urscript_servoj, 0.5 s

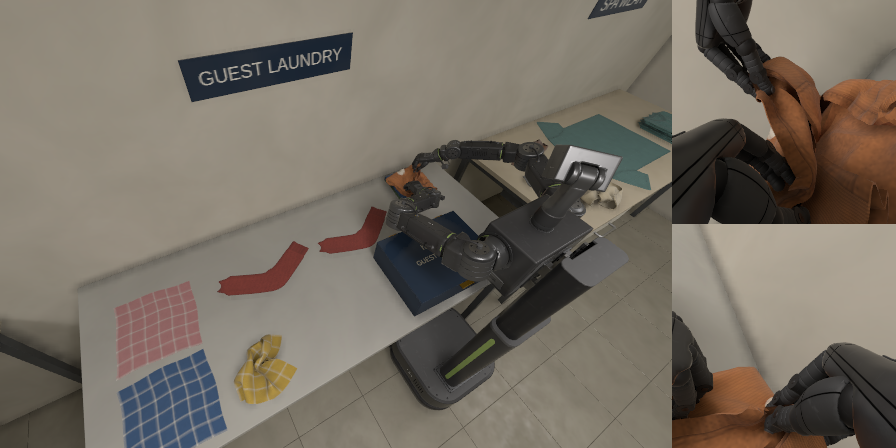R joints 91 36 -106 76 99 -26 -6, 664 -116 144, 15 14 -98, 73 65 21, 0, tips 13 36 105, 19 44 106, 3 42 106, -11 38 103, -23 40 92. L joints 76 11 -107 86 8 -61 99, 605 -65 69, 42 -9 -90, -88 20 -43, 21, tips 13 -22 105, 18 -54 106, 4 -57 105, -10 -56 103, -23 -62 92. Torso joints 716. Base. Camera -134 838 1116, 54 -34 -77, -49 -87 5
servoj([1.5827, 0.6306, -1.8480, 1.3261, 1.7265, -0.4560, -0.0969]) # right
rq_move(255) # right
set_thumb([0.013, 0.036, 0.105]) # right
set_index([0.019, 0.044, 0.106]) # right
set_middle([0.003, 0.042, 0.106]) # right
set_ring([-0.011, 0.038, 0.103]) # right
set_little([-0.023, 0.040, 0.092]) # right
servoj([1.3339, 0.1980, -1.8686, 1.5024, 0.1452, -1.0590, 1.7202]) # left
rq_move(190) # left
set_thumb([0.013, -0.022, 0.105]) # left
set_index([0.018, -0.054, 0.106]) # left
set_middle([0.004, -0.057, 0.105]) # left
set_ring([-0.010, -0.056, 0.103]) # left
set_little([-0.023, -0.062, 0.092]) # left
set_torso([0.716])
set_base([0.000, 0.000, 0.0000])

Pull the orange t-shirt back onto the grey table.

set_thumb([0.021, 0.084, 0.071]) # right
set_index([0.014, 0.015, 0.089]) # right
set_middle([0.005, 0.027, 0.097]) # right
servoj([1.3266, 0.1863, -1.8662, 1.4688, 0.1431, -1.0397, 1.7162]) # left
rq_move(255) # left
set_thumb([0.013, -0.031, 0.105]) # left
set_index([0.018, -0.040, 0.105]) # left
set_middle([0.004, -0.048, 0.105]) # left
set_ring([-0.010, -0.045, 0.102]) # left
set_little([-0.024, -0.052, 0.092]) # left
set_base([0.000, 0.000, 0.0001])
